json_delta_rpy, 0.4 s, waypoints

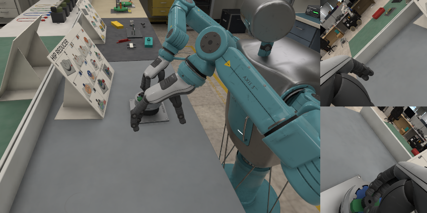R 506 -86 950, 0 0 -100, 93 36 0, 14, tips 11 33 124, 24 62 125, 7 61 124. L 540 232 1061, 1 0 -100, -100 0 -1, 96, tips 15 12 123, 21 -106 124, 4 -106 125. Base. Camera 620 642 1409, -16 -80 -58, -99 17 3

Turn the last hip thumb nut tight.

{"right": {"position": {"x": 0.2, "y": 1.2, "z": -1.7}, "rotation": {"roll": 0.1, "pitch": 0.0, "yaw": -54.6}, "grip": 0.00, "thumb": {"thumb_x": 8.6, "thumb_y": 19.8, "thumb_z": -6.9}, "index": {"index_x": -1.1, "index_y": -7.8, "index_z": -3.0}, "middle": {"middle_x": -0.3, "middle_y": -7.0, "middle_z": -3.0}}, "left": {"position": {"x": 0.2, "y": 0.6, "z": -0.2}, "rotation": {"roll": 0.0, "pitch": 0.4, "yaw": 0.0}}, "base": {"forward": 0.3, "left": 0.1, "turn_left": 0.0}}
